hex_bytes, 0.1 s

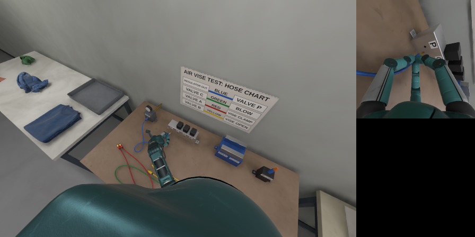R -84 793 442, 42 55 72, 89 -42 -20, 4, tips 0 -11 153, 7 4 151, -11 7 153. Base. Camera 846, 0 80 60, 100 0 0

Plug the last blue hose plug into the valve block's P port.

81B80C8108698127C0FFF800800800800800800800800800800800800
